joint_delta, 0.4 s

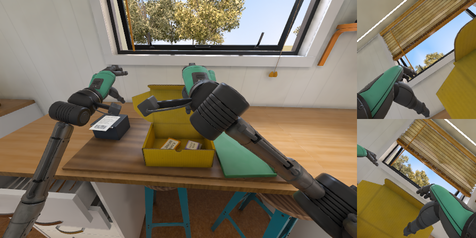R joints 66 23 -48 128 -5 -91 51, 537 -27 264, 76 4 -65, 65 4 76, 96, tips 15 -8 124, 21 103 125, 4 104 125, -13 102 122, -27 99 105. L joints 38 24 -7 112 17 -38 14, 661 215 243, 87 -15 -47, -46 7 -88, 96, tips 15 8 124, 21 -102 125, 4 -103 125, -13 -103 122, -27 -99 105. Torso joints 225. Base. Head 0 22. Camera 160 1 399, 86 0 -51, 0 -100 0

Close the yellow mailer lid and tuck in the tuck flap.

R382701617534563719528499t500500500i500500500m500499501r500500500l499503499 L493491497501488504501501t500500500i500500500r500500500l499497498 B500500500 E500500
